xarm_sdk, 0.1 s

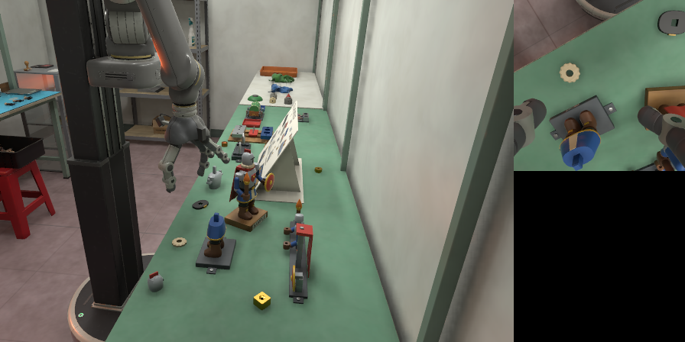R 334 -295 994, -1 4 -100, 46 88 4, 89, tips 0 -64 176, 30 125 157, 0 48 177, -30 124 157. Camera 639 -1185 1425, -12 91 -41, 99 14 3
arm.set_servo_cartesian([334.4, -295.3, 993.6, 177.9, -1.5, 152.4])
arm.set_gripper_position(497)
arm.move_thumb(0.0, -64.2, 176.0)
arm.move_index(30.3, 124.8, 156.7)
arm.move_middle(0.0, 48.1, 176.8)
arm.move_ring(-30.3, 124.4, 156.9)

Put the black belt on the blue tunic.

arm.set_servo_cartesian([320.5, -269.8, 983.9, 178.1, -1.5, 168.0])
arm.set_gripper_position(399)
arm.move_thumb(0.0, -54.6, 176.0)
arm.move_index(30.3, 124.9, 156.6)
arm.move_middle(0.0, 39.1, 167.1)
arm.move_ring(-30.3, 124.0, 157.4)
